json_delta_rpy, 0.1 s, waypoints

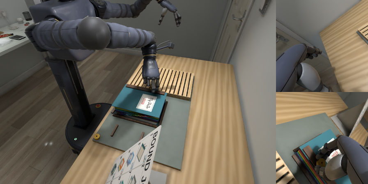R 528 -144 99, 1 1 -100, 37 -93 0, 15, tips 14 30 124, 24 58 126, 6 62 125, -10 43 56, -22 42 51. L 513 325 249, 0 0 -100, -100 0 0, 96, tips 15 12 123, 21 -106 124, 4 -106 125, -12 -107 122, -28 -104 102. Base. Camera 634 -723 578, -23 72 -65, 96 29 -2

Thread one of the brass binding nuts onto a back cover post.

{"right": {"position": {"x": 1.0, "y": -2.9, "z": -2.0}, "rotation": {"roll": -0.5, "pitch": 0.5, "yaw": -28.5}, "grip": 0.00, "thumb": {"thumb_x": 2.0, "thumb_y": 16.0, "thumb_z": -5.0}, "index": {"index_x": -0.2, "index_y": -2.3, "index_z": -1.0}, "middle": {"middle_x": -0.9, "middle_y": -10.1, "middle_z": -4.0}, "ring": {"ring_x": -0.1, "ring_y": 0.2, "ring_z": -0.1}, "little": {"little_x": 0.4, "little_y": 0.0, "little_z": -0.1}}, "left": {"position": {"x": 0.1, "y": -0.9, "z": -0.5}}}
